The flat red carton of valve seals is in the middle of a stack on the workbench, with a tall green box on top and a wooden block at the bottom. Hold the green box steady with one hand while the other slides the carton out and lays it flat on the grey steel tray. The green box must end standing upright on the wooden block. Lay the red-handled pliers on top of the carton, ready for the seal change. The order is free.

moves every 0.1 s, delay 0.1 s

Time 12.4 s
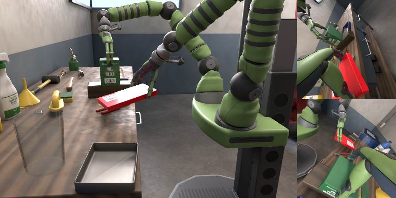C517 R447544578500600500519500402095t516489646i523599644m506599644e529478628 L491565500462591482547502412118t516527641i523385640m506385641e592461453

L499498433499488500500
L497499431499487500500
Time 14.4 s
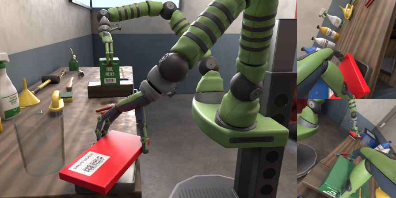C517 R447545578500600500519500402095t514489645i523599644m506599644e529478629 L480578406479590463589502455118t515528641i523386641m506386641e581466442

L501509501
hold
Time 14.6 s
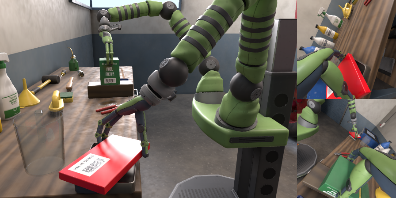C517 R447545578500600500519500402095t514489645i523599644m505599644e529478629 L480581406479590463589502455118t515528641i523387642m506386641e579467441

hold
hold
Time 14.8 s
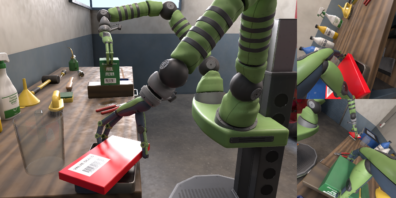C517 R447545578500600500519500402095t514489645i523599644m505599644e529478629 L480581406479590463589502455118t515528641i523387642m506386641e579467441

R502502500t502520503i499485500m501492500 Lt501483505i499513502m500507500
Rt501507501i500494500m500497500 Lt500494502i500505501m500503500
Rt500500498i500501500m500501500 L501501500t500501500i500499500m500499500
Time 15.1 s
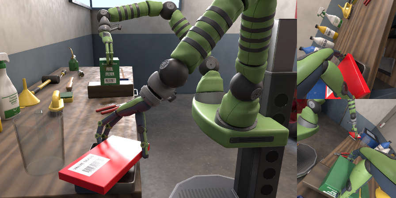C517 R447545578500600500519500402095t514488645i523599644m506599644e529478629 L480581406479590463589502455118t515527641i523386641m506385641e579467441

Rt500499498 Lt500503499i500500499
Rt500499499i500502500m500502500 L501501500t501503498i500500499m500500499
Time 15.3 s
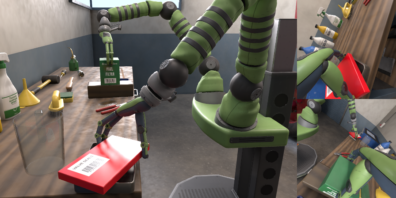C517 R447545578500600500519500402097t514487644i523599644m506600644e529478629 L480581406479590463589502455118t514528640i523384641m506383640e579467441

Rt500498500i500503500m500503500 Lt501504498i500499499m500499499
Rt500497500i500505500m500505500 Lt501506496i500496497m500496496
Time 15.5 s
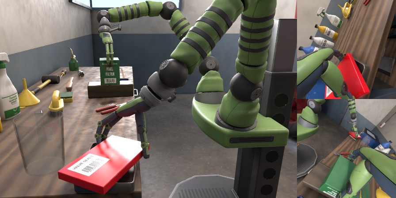C517 R448545578500600500519500402099t514486643i523601644m506601644e529479629 L480581406479590463589502455118t514531639i523383640m506383640e578467441

Rt500496500i500503500m500503500 Lt501511494i500491493m500491493
Rt501495500i500501500m500501500 Li500493495m500493495
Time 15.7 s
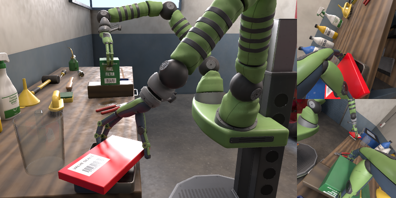C517 R448545578500600500519500402104t514484643i523604644m506604644e529479629 L480581406479591463589502455118t515535637i523381638m506381638e578467441

Rt501496500i500499500 Lt500505497i500496498m500497498
Rt501497500 Li500500501m500500501
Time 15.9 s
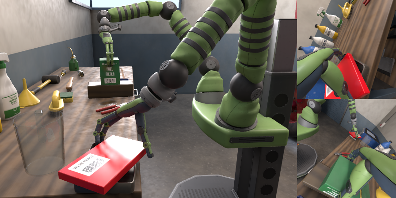C517 R448545578500600500519500402108t514481643i523604644m506604644e529478629 L480581406479591463589502455118t515541633i523376634m506375634e578467441

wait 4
Rt501500500
L501499501
R501500501t501500499 L500499502
hold
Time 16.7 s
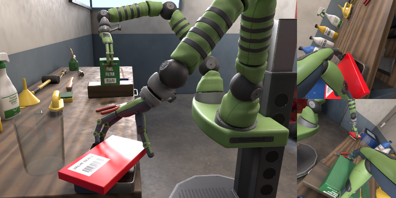C517 R447545578500600500519500402110t515478643i523603644m506604644e529478629 L480581406479591463589502455118t515542633i523376635m506376635e578467441

hold
hold
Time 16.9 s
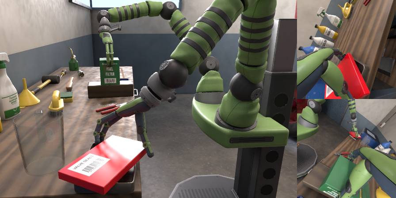C517 R447545578500600500519500402110t516479643i523603644m506604644e529478629 L480581406479591463589502455118t515542633i523376635m506376635e578467441

Rt500500501
hold
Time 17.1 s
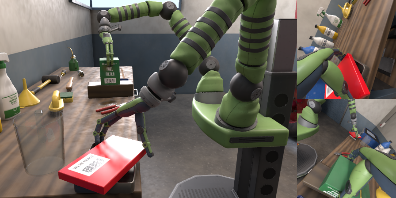C517 R447545578500600500519500402110t516478642i523603644m506604644e529478629 L480581406479591463589502455118t515542633i523376635m506376635e578467441

R501498501t500499500i500501500m500501500 Lt500502498i500497498m500498498
R501491501t500495498i500506500m500506500 L503493503t500504497i500496497m500496497
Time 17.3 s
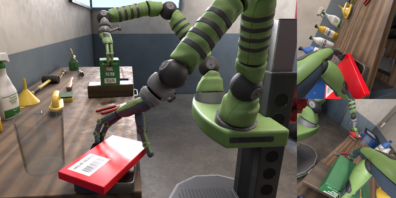C517 R447545578500600500519500402111t515478643i523603644m506604644e529478629 L480581406479591463589502455118t515542633i523376635m506376635e578467441

R501482501 L504486506t500501500i500502502m500502502
R501467501 L505477514t500490506i500510507m500509507
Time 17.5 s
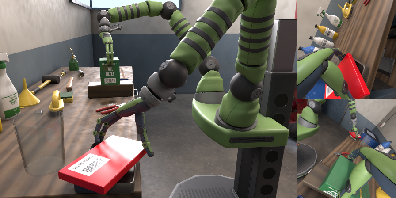C517 R447545578500600500519500402113t515477643i523605644m506605644e529478629 L480581406479591463589502455118t515544631i523374634m506374633e579467441

R502455501500501500500 L504473523501501499500t500486508i500512508m500512508
R502457503500507500500 L499477537503503497500t500487507i500513507m500513507
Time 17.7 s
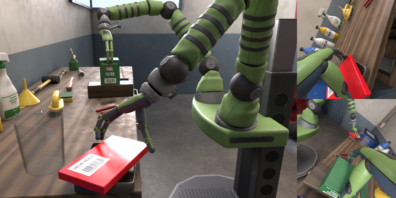C517 R447541578500600500519500402118t515474641i523609644m506609644e529478628 L481578408479591463589502455118t515542633i523377637m506377636e581466442

R502467505500513500500 L493485549504506495500t500494504i500513504m500513504
R502481507500519500500 L488492557505507494500i500512502m500512502
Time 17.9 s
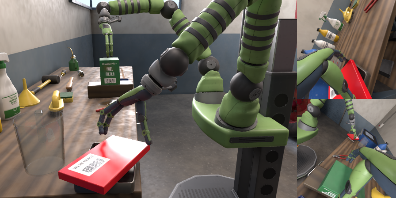C517 R448532578500600500517500401118t515473641i523609644m506610644e530477628 L481573413480591464589501454118t515532638i523385641m506385641e585464444

R503489509500522500500 L486495561505508494500t500499501i500510501m500511501
R504493511500524500500 L486496563505508494500t500494502i500511500m500511500
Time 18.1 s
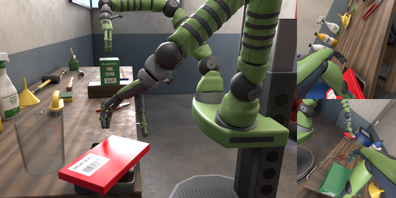C517 R448529579500600500507500400118t515473641i523609644m506610644e533475628 L479572423481593467587500450118t515530640i523394644m506393643e585464445

R505492513500524500500 L486497563505508494500t500489503i500513500m500513500
R505490516500524500500 L486497563505508494500t500487502i500512500m500512500
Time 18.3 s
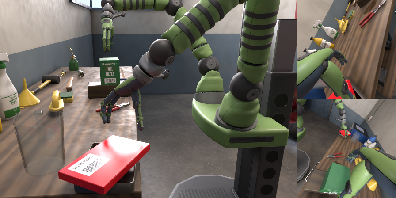C517 R448527581500600500493500400118t515473641i523609644m506610644e538473629 L477572433483594471584498446114t515529640i523400644m506400644e583464446

R505488517500524501500 L485497563506508494500t500489504i500505500m501505500
R504489515500520501500 L485497564506508495500t500487501i500503500m501503500
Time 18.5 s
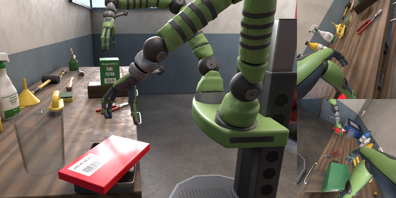C517 R449526583501600500479500402118t515473641i523609644m506610644e542470630 L475571444486596474581497442098t515521642i523408644m506408643e580464447

R504491512500515501500 L486497563506508495500
R503494507500509500500 L486497563505508495500m500502500
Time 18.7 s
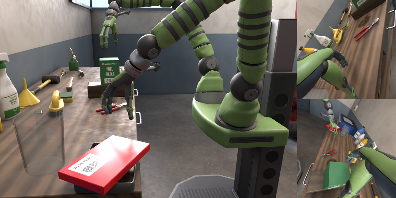C517 R449524586500600500466500406118t515473641i523609644m506610644e547468631 L472571455488597478578496438088t515513646i523410644m506410643e577464448

L485497563505508494500t500499497
L485497563505508494500t500497498
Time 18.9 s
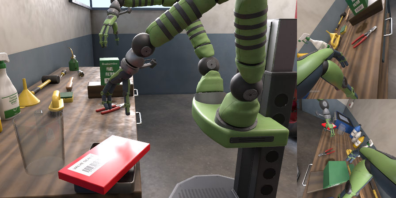C517 R450523588500600500460500408118t515473641i523609644m506610644e549467631 L470571466490598481575495434086t515511645i523411644m506411643e573464450

L485497563506508494500t500497500
L486497563506508494500t500498501i500503500m500501500
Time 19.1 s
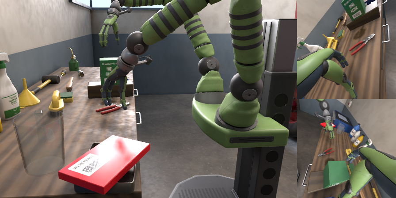C517 R450523588500600500459500409118t515473641i523609644m506610644e550467631 L467571477493599485572494431083t515509643i523411644m506411643e567465452

L486497563506508494500t500499500i501500500m499500500
L486498562506508494500t500499500
